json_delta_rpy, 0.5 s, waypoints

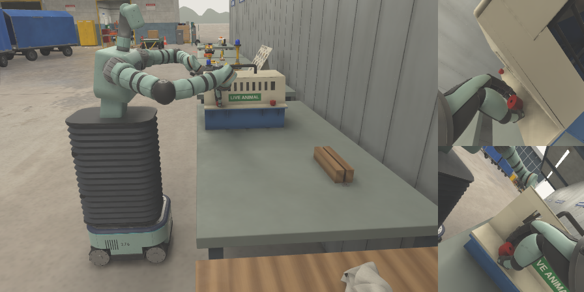R 531 -166 148, -2 24 -97, -12 96 24, 30, tips 13 18 104, 18 60 105, 4 61 105. L 532 169 147, 25 -2 -97, -96 9 -25, 29, tips 13 -18 105, 18 -60 106, 4 -60 106. Base. Camera 460 -1630 507, 4 93 -37, 100 -5 -2

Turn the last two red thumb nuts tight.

{"right": {"position": {"x": -0.8, "y": -0.6, "z": -1.9}, "rotation": {"roll": 0.0, "pitch": 0.1, "yaw": -1.0}, "grip": 0.28, "thumb": {"thumb_x": 0.0, "thumb_y": 1.9, "thumb_z": -0.4}, "index": {"index_x": 0.0, "index_y": -7.0, "index_z": 0.1}, "middle": {"middle_x": 0.0, "middle_y": -7.9, "middle_z": -0.3}}, "left": {"position": {"x": 0.9, "y": 0.7, "z": -0.2}, "rotation": {"roll": 0.0, "pitch": 0.1, "yaw": -1.0}, "grip": 0.09, "thumb": {"thumb_x": 0.5, "thumb_y": -11.2, "thumb_z": -2.2}, "index": {"index_x": -0.3, "index_y": 11.2, "index_z": -1.9}, "middle": {"middle_x": -0.4, "middle_y": 7.4, "middle_z": -1.5}}, "base": {"forward": 0.1, "left": 0.0, "turn_left": 0.0}}
